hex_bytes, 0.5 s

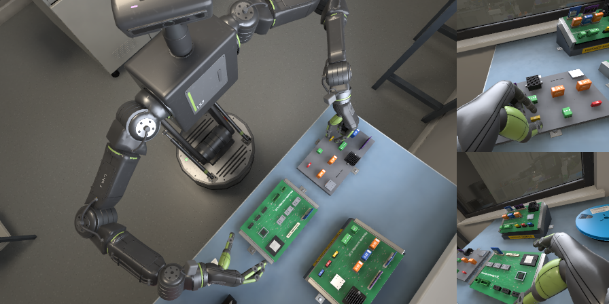R 11 738 -84, 55 53 65, 76 -1 -65, 96, tips 15 -12 123, 21 106 124, 4 106 125, -13 107 122, -28 104 102. L 322 807 281, -26 89 -37, -81 1 58, 6, tips 15 -32 124, 15 -62 126, 6 -44 74, -10 -40 66, -22 -40 59. Base. Camera 842, -6 96 28, 100 6 0

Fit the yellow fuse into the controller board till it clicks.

7FD8048018008008000008008008008008008008008008008008008008008008007E27FA833800800800FFF8027BC80080F84B800800800800800800800800800800800800800
